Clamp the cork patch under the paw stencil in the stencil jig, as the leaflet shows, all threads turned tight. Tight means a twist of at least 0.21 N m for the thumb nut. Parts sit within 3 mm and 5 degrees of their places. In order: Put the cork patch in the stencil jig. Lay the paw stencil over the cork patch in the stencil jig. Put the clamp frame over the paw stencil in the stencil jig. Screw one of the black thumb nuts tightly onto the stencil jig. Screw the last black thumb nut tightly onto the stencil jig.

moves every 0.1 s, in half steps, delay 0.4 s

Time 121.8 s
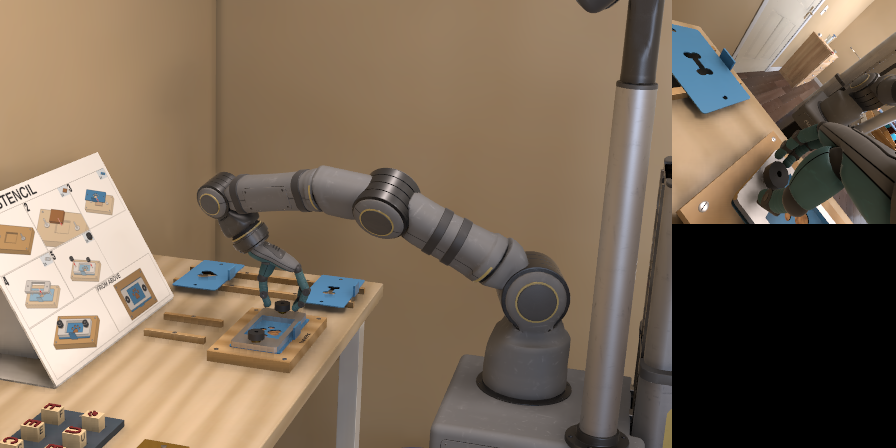C516 R481660684500600501600500495037t513514604i520564605m505564605e523603645

R500498503500370500500
R500500503500368500500
R500500500500368500500
R500500500500368500500
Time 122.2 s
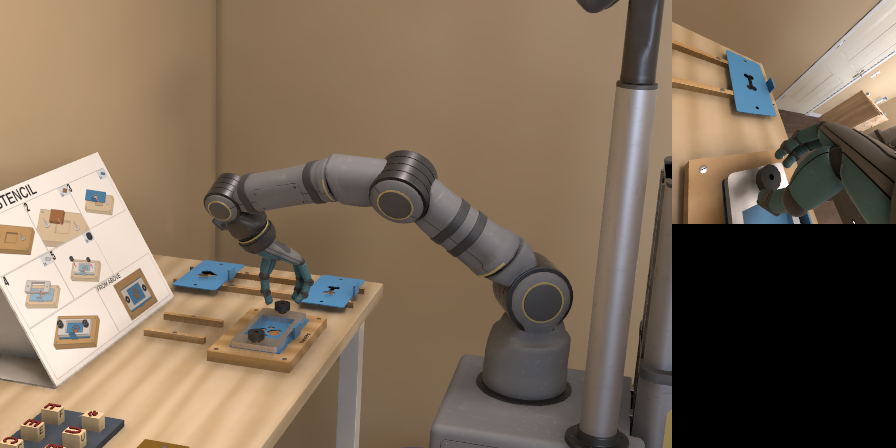C516 R481658684499600500583501556037t513514604i520564605m505564605e530592635

R499500502500370500500
R499500502499370502500
R498500499499370502500
R500500500499384502500
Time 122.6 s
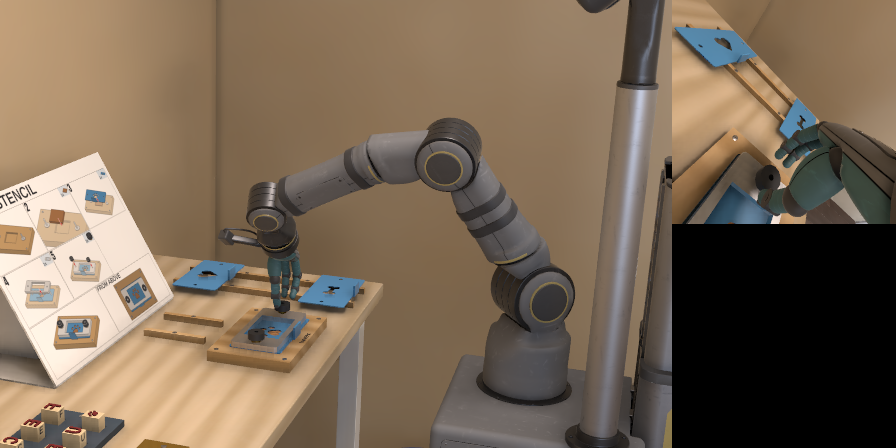C516 R481658684500600500525501597037t513514604i520564605m505564605e543582632

R499498502500406503500
R497498503499426502500
R497498503500436500500
R499500504500436500500e508500528
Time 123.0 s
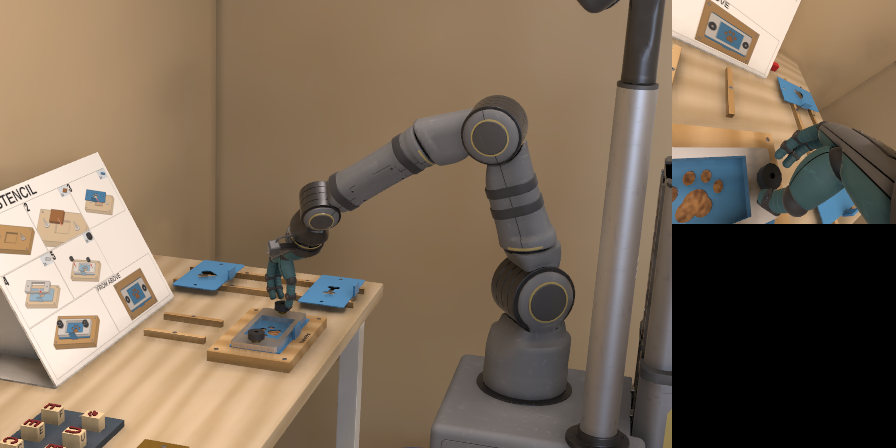C516 R481658684500600499445501584037t513514604i520564605m505564605e560573638

R500500503502434501500
R500498503500432500500e501504535
R497498500500430500500
R497498500499418502500
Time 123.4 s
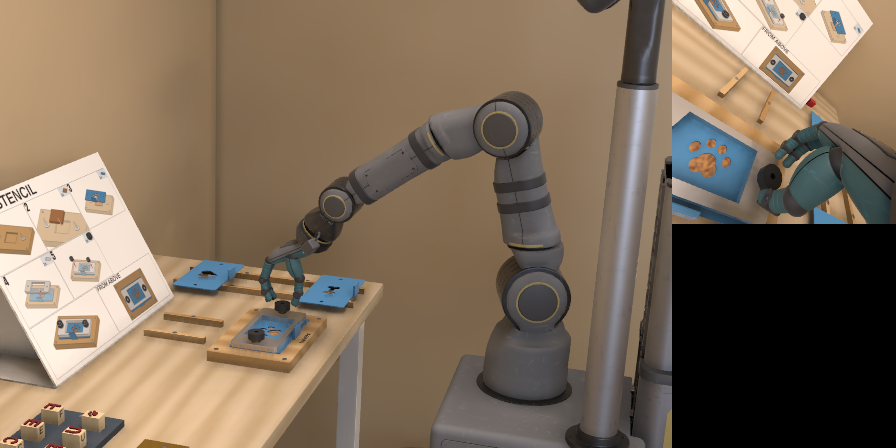C516 R481658684501600499411501545037t513514604i520564605m505564605e566572644

R497500500499396502500
R497500500499378502500e459532575
R497500500499368502500
R500500500500368500500
